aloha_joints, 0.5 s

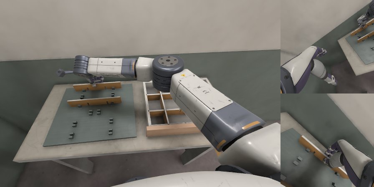R joints 83 -8 -94 59 50 -71 73, 643 148 876, 0 0 -100, 100 4 0, 2, tips 15 38 125, 21 55 126, 4 54 125, -13 51 122, -28 51 110. L joints -44 80 89 112 92 -98 12, 371 504 1149, 0 0 -100, -100 0 0, 96, tips 15 12 123, 21 -106 124, 4 -106 125, -13 -107 122, -28 -104 102. Torso joints 647. Base. Head -11 50. Camera 126 -15 1354, 63 -13 -76, -19 -98 0
[-0.764, 1.395, 1.555, 1.949, 1.598, -1.713, 0.203, 1.00, 0.015, 0.012, 0.123, 0.021, -0.106, 0.124, 0.004, -0.106, 0.125, -0.013, -0.107, 0.122, -0.028, -0.104, 0.102, 1.448, -0.138, -1.635, 1.038, 0.872, -1.236, 1.280, 0.02, 0.015, 0.038, 0.125, 0.021, 0.055, 0.126, 0.004, 0.054, 0.125, -0.013, 0.051, 0.122, -0.028, 0.051, 0.110, 0.647, 0.000, 0.000, 0.000, -0.196, 0.867]

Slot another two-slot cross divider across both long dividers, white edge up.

[-0.764, 1.395, 1.555, 1.949, 1.598, -1.713, 0.203, 1.00, 0.015, 0.012, 0.123, 0.021, -0.106, 0.124, 0.004, -0.106, 0.125, -0.013, -0.107, 0.122, -0.028, -0.104, 0.102, 1.461, -0.135, -1.624, 1.048, 0.879, -1.251, 1.276, 0.00, 0.016, 0.051, 0.121, 0.020, 0.048, 0.123, 0.005, 0.052, 0.124, -0.012, 0.048, 0.121, -0.028, 0.051, 0.110, 0.647, 0.000, 0.000, 0.000, -0.193, 0.866]
